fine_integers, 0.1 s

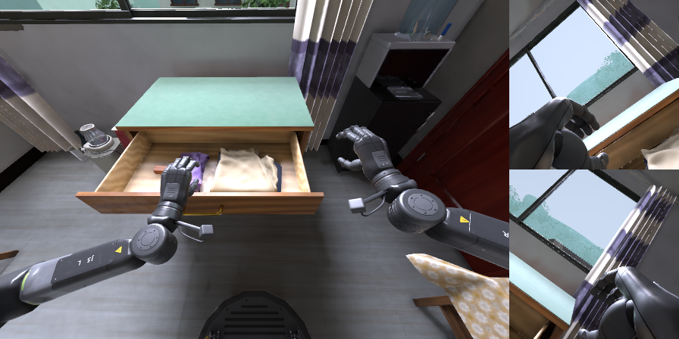R 530 -256 298, 80 16 -58, 57 11 81, 54, tips 15 13 124, 21 81 125, 4 81 125, -13 82 121, -27 84 110. L 497 180 226, 81 -4 -58, -58 3 -81, 36, tips 15 -22 124, 21 -73 125, 4 -72 125, -13 -73 122, -28 -75 109. Base. Head 0 39. Camera 164 -5 633, 65 0 -76, 0 -100 0
53001,-25574,29842,15043,18302,9430,5367,1477,1274,12445,2076,8135,12510,394,8145,12516,-1262,8172,12146,-2703,8379,10955,49749,17981,22649,-16090,16999,-8741,3551,1509,-2189,12408,2070,-7253,12523,404,-7227,12494,-1254,-7328,12179,-2771,-7504,10946,0,0,0,-2,6801

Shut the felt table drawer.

53238,-25383,29775,15051,18305,9408,5375,1478,1253,12444,2066,8133,12511,398,8103,12517,-1258,8106,12148,-2701,8349,10957,49963,18182,22472,-16102,17013,-8742,3545,1520,-2156,12413,2067,-7271,12526,404,-7244,12500,-1256,-7315,12178,-2765,-7489,10946,-23,-37,-3,7,6797
